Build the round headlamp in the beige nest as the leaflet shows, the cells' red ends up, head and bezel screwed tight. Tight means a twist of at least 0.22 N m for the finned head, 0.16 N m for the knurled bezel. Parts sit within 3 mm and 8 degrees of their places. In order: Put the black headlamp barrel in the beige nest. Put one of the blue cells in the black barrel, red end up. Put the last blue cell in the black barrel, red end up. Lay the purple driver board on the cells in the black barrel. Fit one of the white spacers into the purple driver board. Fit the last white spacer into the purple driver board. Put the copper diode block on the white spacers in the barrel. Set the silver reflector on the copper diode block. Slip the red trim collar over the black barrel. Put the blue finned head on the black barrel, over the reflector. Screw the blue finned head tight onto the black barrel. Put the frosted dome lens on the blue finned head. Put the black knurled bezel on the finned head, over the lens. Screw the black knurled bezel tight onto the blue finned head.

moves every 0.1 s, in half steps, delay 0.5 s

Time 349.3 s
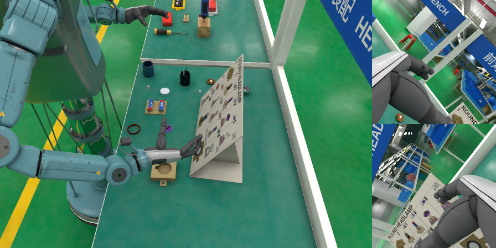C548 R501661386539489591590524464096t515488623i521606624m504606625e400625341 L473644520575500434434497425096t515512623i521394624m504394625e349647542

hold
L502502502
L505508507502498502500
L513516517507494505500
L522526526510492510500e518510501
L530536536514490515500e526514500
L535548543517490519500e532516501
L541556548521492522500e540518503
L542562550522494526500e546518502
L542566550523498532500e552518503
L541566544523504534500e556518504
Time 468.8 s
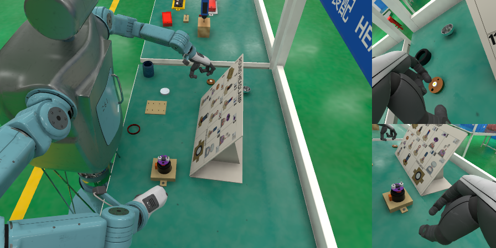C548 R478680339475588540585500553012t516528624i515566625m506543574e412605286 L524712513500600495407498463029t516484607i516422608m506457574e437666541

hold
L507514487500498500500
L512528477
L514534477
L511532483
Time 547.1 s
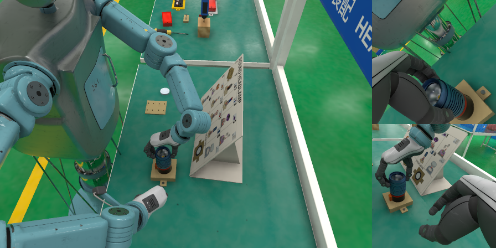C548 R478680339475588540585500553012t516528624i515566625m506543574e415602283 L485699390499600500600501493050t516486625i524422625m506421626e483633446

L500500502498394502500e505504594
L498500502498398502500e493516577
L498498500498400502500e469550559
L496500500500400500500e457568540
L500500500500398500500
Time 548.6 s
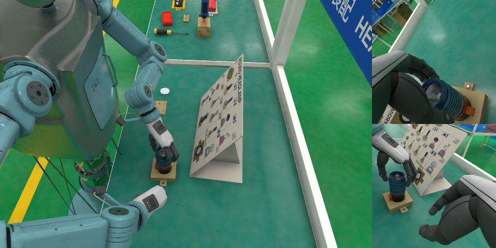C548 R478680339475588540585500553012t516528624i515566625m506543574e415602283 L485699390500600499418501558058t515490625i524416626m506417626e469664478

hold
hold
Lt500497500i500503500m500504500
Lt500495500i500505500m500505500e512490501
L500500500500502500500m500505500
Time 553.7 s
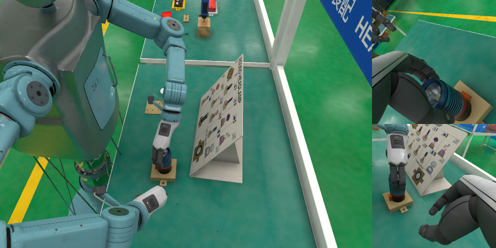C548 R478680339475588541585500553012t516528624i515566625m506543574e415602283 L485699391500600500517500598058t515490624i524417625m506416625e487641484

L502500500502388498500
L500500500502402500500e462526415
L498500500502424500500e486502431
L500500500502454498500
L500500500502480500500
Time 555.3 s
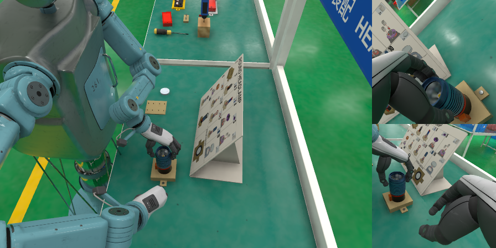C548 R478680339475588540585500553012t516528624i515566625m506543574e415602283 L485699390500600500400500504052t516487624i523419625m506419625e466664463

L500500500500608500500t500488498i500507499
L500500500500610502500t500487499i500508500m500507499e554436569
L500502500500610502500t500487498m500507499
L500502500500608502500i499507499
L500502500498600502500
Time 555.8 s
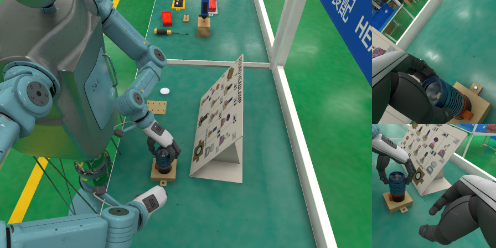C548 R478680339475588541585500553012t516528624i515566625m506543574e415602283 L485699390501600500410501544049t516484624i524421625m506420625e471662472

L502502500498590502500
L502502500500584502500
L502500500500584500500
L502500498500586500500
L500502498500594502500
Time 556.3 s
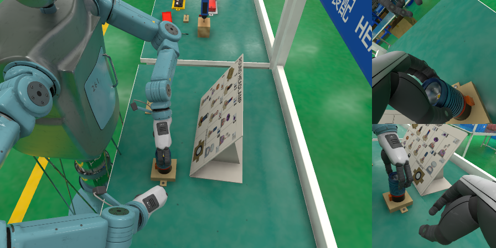C548 R478680339475588540585500553012t516528624i515566625m506543574e415602283 L485699390501600500487500599047t515484624i524423625m506421625e485645486

L498502498500604502500
L498502498500610500500
L498502496500610500500
L496500498502594500500
L496500498502572500500
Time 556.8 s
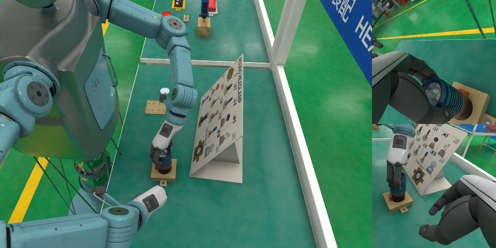C548 R478680339475588540585500553012t516528624i515566625m506543574e415602283 L486699391500600500560500580047t516484624i524423625m506422625e490636478

L496502500502542500500
hold
L498502500502504500500
hold
hold
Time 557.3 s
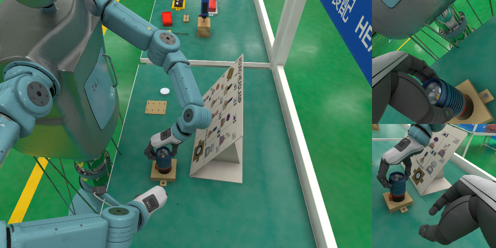C548 R478680339475588540585500553012t516528624i515566625m506543574e415602283 L485699390499600500600501504047t517484624i524423625m507422625e485634452

Lt499492499i500504500m500503499
Lt500499500i500501500m500501500
Lt500501500i500499500m500499500
L498502500500494502500t500501500i500498500m500498500
L500500500500476500500t500501500i500497500m500497500
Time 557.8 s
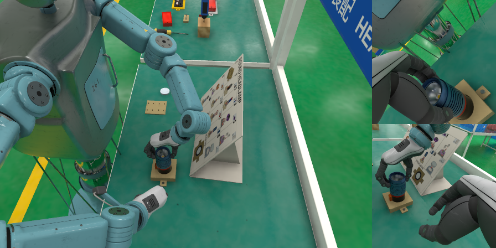C548 R478680339475588540585500553012t516528624i515566625m506543574e415602283 L485699390500600500600500491048t516485624i524422625m507422625e483633445

L500500500500454500500t500502500i500497500m500497500
L500500502500426500500t500504500i500497500m500496500
L500500502500402500500
L500500502500392500500t500502500
L500500502498390500500t499500500i500499500e510514610
L500500502498394500500
L498500502498398502500i500499500e491518577
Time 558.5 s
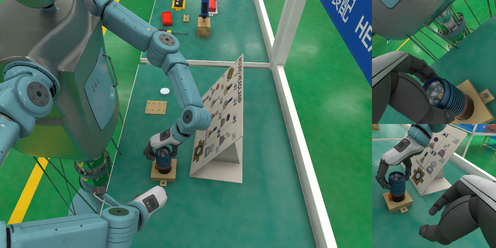C548 R478680339475588541585500553012t516528624i515566625m506543574e415602283 L485699390500600500599500515055t517488624i524419625m507419625e484635451

L498500500498404502500e475542558
L498500500498406500500
L500500500500404500500t499500500
L500498500500398500500e450568499
L502498498500392498500
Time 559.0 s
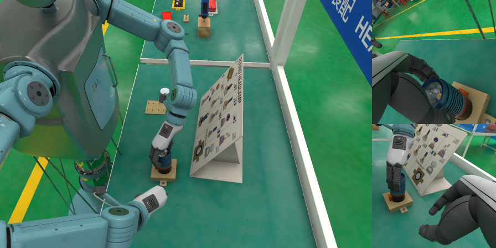C548 R478680339475588541585500553012t516528624i515566625m506543574e415602283 L485699391500600500545499589059t516490624i524417625m507416625e488639478

L502500498500388498500
L502500498500388498500e444560431
L502500500500388500500
L502500500502398500500e456526414
L498500500502420500500e483502427
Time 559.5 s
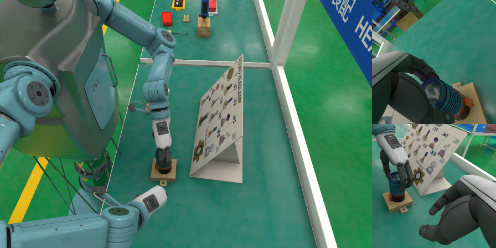C548 R478680339475588540585500553012t516528624i515566625m506543574e415602283 L485699391499600500460500592059t515490624i524417625m507416625e480652487

L498500500502448498500e502488452
L500502500502474498500
hold
hold
hold
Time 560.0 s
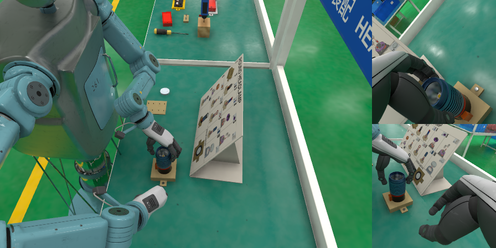C548 R478680339475588540585500553012t516528624i515566625m506543574e415602283 L485699390500600499402500520059t515490624i524417625m507416625e465667470

L502500500t500497500i500502500m500502500
L502500500500502500500t500495500i500505500m500505500
Lt500495500i500505500e510494503
L502500500500506500500t500495500i500505500m500505500
L502500500500524500500t500496500i500499500m500499500
L502500500500548500500t500499500i500501500m500501500e530484541
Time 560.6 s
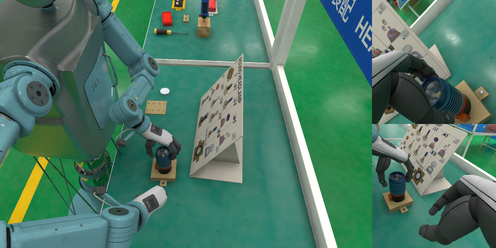C548 R478680339475588540585500553012t516528624i515566625m506543574e415602283 L485699390501600499400501503059t515490624i524417625m507416625e465665463

L502500500500576500500t500489499i499505500m500505499
L502500500502598502500t501479496i499512498m500512497
L500502500500610502500t501471493i499514498m499514496e554444581
L500502500500614500500
L500502500500614500500t501470493i498514498m500515497
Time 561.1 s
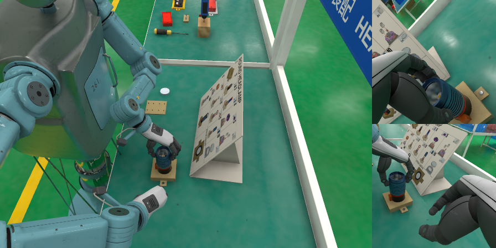C548 R478680339475588541585500553012t516528624i515566625m506543574e415602283 L485699390501600499401501511050t515486624i524421625m507420626e467664465

L500502500500612502500
L500502500498602502500
L502502500498590502500
L502502500500584502500
L502502498500584500500
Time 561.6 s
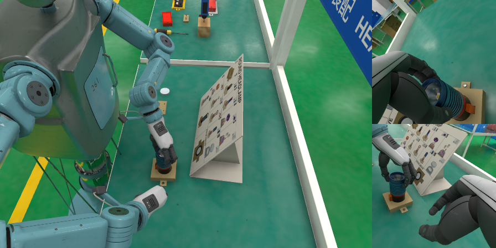C548 R478680339475588540585500553012t516528624i515566625m506543574e415602283 L485699390501600500443500582046t516483624i524423625m506422625e480652483

L500502498500586500500
L498502496498580502500
L498502496498566502500t499470492
L498502496500544502500
hold
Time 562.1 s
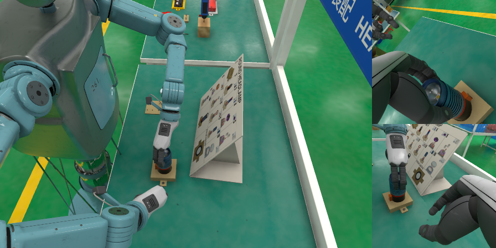C548 R478680339475588540585500553012t516528624i515566625m506543574e415602283 L485699390500600500527500596046t516484624i524424625m506422625e490635482

hold
Lt496470492i499514497
L498500496498502500500
hold
hold
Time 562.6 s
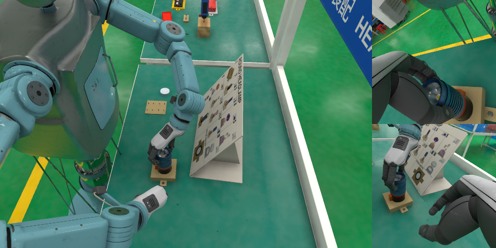C548 R478680339475588540585500553012t516528624i515566625m506543574e415602283 L485699390499600500578501563046t518484625i524424625m506423625e489636470

L498502498500524500500
L498502498500542500500
L498502496500534502500t495470492
L498500496500516502500
hold
hold
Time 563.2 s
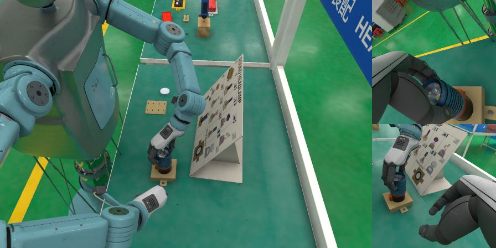C548 R478680339475588540585500553012t516528624i515566625m506543574e415602283 L485699390500600500580501561046t518484624i524424625m506423625e489636469

Lt493470492m500513496
L498502498500516500500
L498502498500536500500
L498500498500540500500t492470492m501513496
L498500498500526500500
Lt490470492i500513498
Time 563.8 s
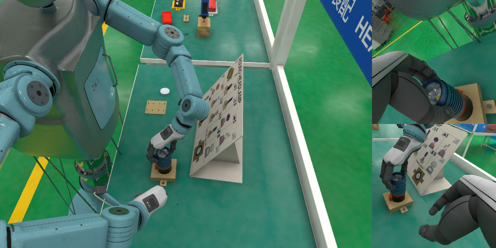C548 R478680339475588540585500553012t516528624i515566625m506543574e415602283 L485699390499600500589501545046t519484624i524424625m506423625e488636463

hold
hold
L498500498500518500500
L498500498500530500500
L498500498500526500500t489470492
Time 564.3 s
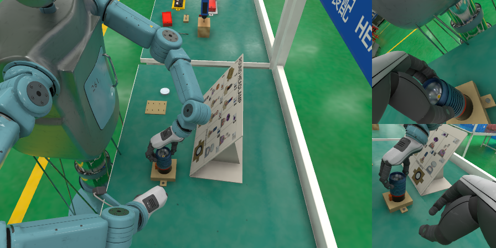C548 R478680339475588541585500553012t516528624i515566625m506543574e415602283 L486699390499600500596500527046t519484624i524424625m505424625e487635457

hold
hold
L496500500500520500500
L496500500500532500500t488470492m502512497
L496500500500526500500
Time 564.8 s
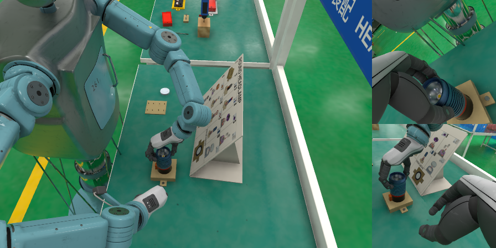C548 R478680339475588540585500553012t516528624i515566625m506543574e415602283 L486699390499600500598501518045t518484624i525424625m505424625e486635454

hold
Lt487470491m502511497
hold
hold
L498500498500520500500
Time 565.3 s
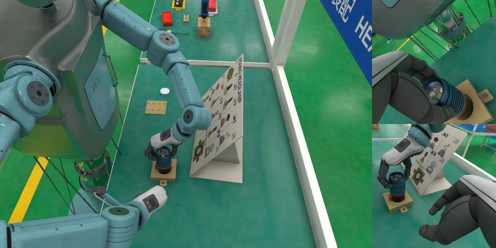C548 R478680339475588540585500553012t516528624i515566625m506543574e415602283 L485699390499600500600501506045t518484624i525423625m505424625e484634450

L496500498500532500500
L496500498500526500500
hold
L498500498500508502500
hold
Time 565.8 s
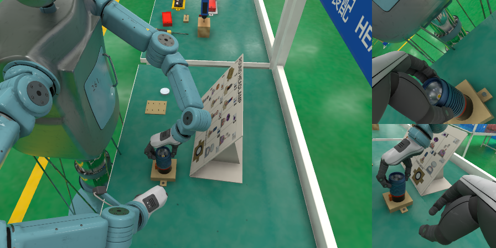C548 R478680339475588540585500553012t516528624i515566625m506543574e415602283 L485699390500600500600500502046t517484624i525424625m507423625e484634449

L496500496
hold
Lt494485498i499507499m501507499
Lt500499500i500500501m500501500
Lt500501500i500499500m500499500
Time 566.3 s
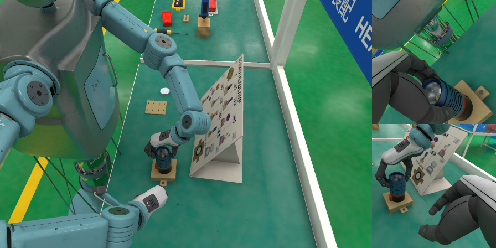C548 R478680339475588540585500553012t516528624i515566625m506543574e415602283 L485699391499600501599501490046t517484624i525424625m506423625e482633445

Lt499501500i500498500m500498500
Lt498501500i500498500m500497500
Lt498502500i500497500m500497500
Lt497507500i500492500m500492500
Lt496508500i499493500m500494500
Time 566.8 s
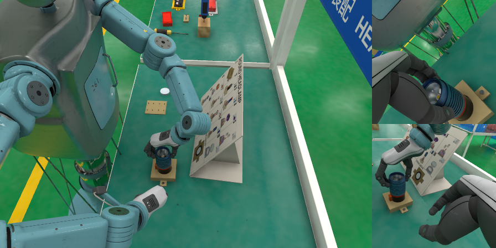C548 R478680339475588540585500553012t516528624i515566625m506543574e415602283 L485699390499600501599501489048t519485625i525423626m506422626e482633444

L500490500
L500468500t498502500
L502454500t500499500
L500450502t500498500
L500462502
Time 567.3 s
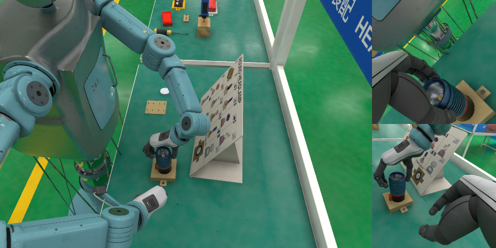C548 R478680339475588541585500553012t516528624i515566625m506543574e415602283 L485699390499600500599501487059t517491625i525417626m506416626e482633444

L500482500
hold
hold
hold
Lt500501500i499497500m500505498
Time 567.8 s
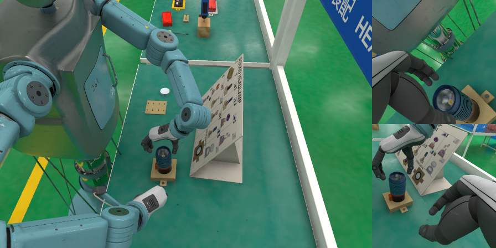C548 R478680339475588541585500553012t516528624i515566625m506543574e415602283 L485690390499600500599501487065t515494625i524414626m506414625e484630446

Lt500507500i496490500m498519490
Lt500514500i494484499m499538470
Lt500517498i494485498m500536455
Li494490498m502522461
hold
Lm500501492
hold
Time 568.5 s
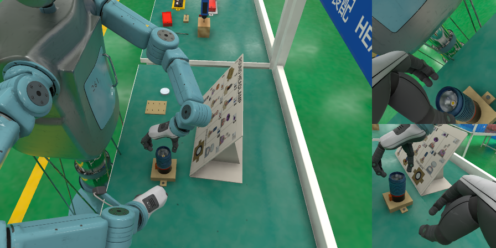C548 R478680339475588540585500553012t516528624i515566625m506543574e415602283 L485689390499600500599501487064t515495625i523411626m506420623e485629447

Lt500501500
hold
hold
hold
hold
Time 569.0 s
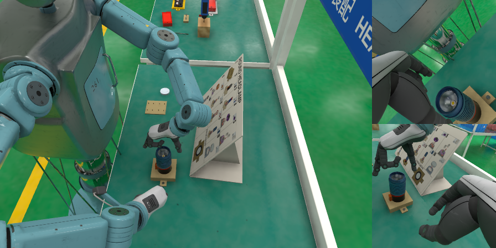C548 R478680339475588540585500553012t516528624i515566625m506543574e415602283 L485689390499600500599501487070t515512623i515396624m506456575e485629447

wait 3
L499496514502488500500t500492502i500504501
L499490530504472500500t500486502i500510501
L498486546504458502500t500484501i500512500
L497482553506450501500t500488500i500509499
L495484557508448503500t500499500i500499500e521502602
L495486557509446505500t501485499i501515500m500500497
L497492558509446505500t500494500i500506500m500500499
L497498558507446507500t501482499i501518499m500500498
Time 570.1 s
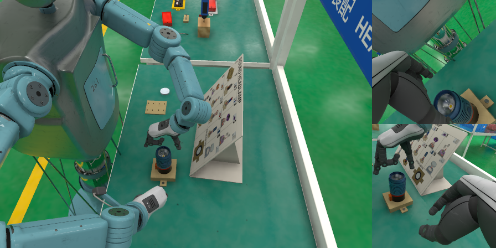C548 R478680339475588541585500553012t516528624i515566625m506543574e415602283 L485688393499600502600501496063t515506624i515401626m506456575e487630452

L497504558507448507500t500505500i500495500m500500501
L497506558509446507500t500507500
L497508558509446509500i499491500e478500592
L497510558509446507500e472496591
L497514558509448507500e466496589
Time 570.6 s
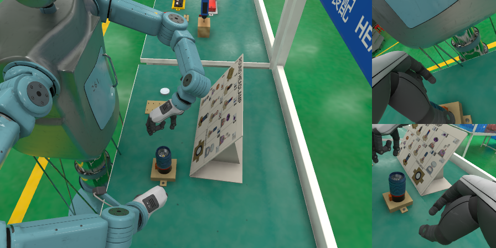C548 R478680339475588541585500553012t516528624i515566625m506543574e415602283 L484684408495600507591502542036t515488624i516418626m506456573e492631479

L495514559507448505500
L495516561507446505500
L497516560506446503500
L497516560504446502500
L495516561504446502500
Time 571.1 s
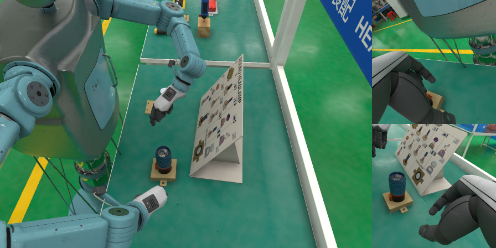C548 R478680339475588541585500553012t516528624i515566625m506543574e415602283 L483686423484598509560502580044t515493624i515413626m506456574e487632504

L495518561502446502500
L495518561500448500500
L495518561498448500500
L493520561496446498500
L493520561496446498500
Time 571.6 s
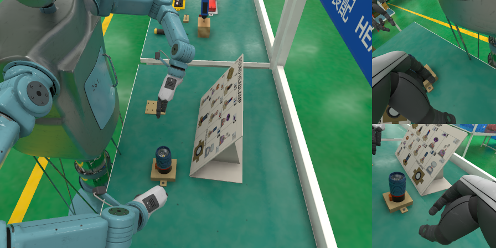C548 R478680339475588541585500553012t516528624i515566625m506543574e415602283 L481690439477597505514499599044t515494624i515413626m506456574e474631526

L493520561494446499500
L495520561492446499500
L496520563490446499500
L495518559490450499500
L493518555490452499500
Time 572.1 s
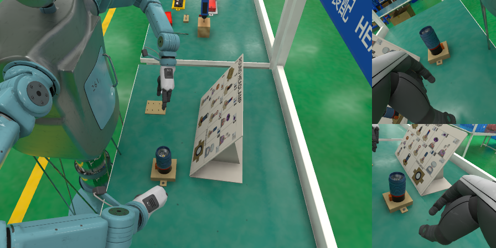C548 R478680339475588541585500553012t516528624i515566625m506543574e415602283 L480695455478597492466499594044t515494624i515413626m506456574e454627543

L494516549490458501500
L496514543490464501500
L497512538492466501500
L495512537492466503500
L495512539492464503500
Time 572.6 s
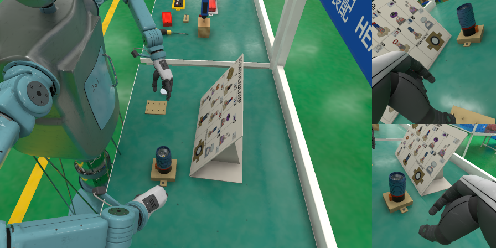C548 R478680339475588541585500553012t516528624i515566625m506543574e415602283 L479700470486596476426506567044t515494624i515413626m506456574e435620552

L496514543490462501500
L496514545488458501500
L495516553486452503500
L493518557488448505500
L491520559489446507500
